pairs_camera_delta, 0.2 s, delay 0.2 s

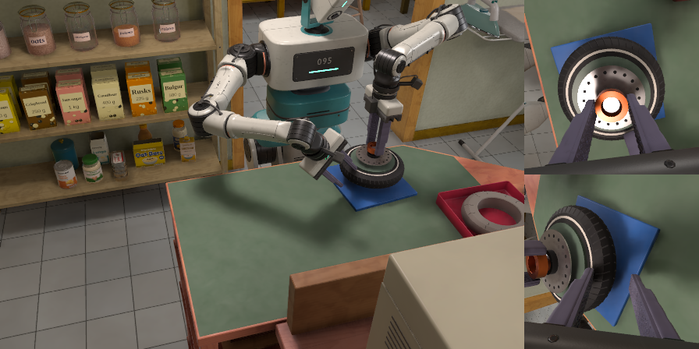R 235 -1 1441, 53 38 76, -63 78 6, 51. L 322 -82 1452, -1 79 62, 29 59 -75, 43. Base. Camera 965, 1 -79 -62

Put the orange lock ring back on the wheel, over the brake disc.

R: position x=+0 y=+1 z=+1 rotation rx=-0.1 ry=-0.4 rz=+0.3 grip=-1 | L: position x=+1 y=+4 z=+3 rotation rx=-0.4 ry=+27.4 rz=+21.5 grip=-10
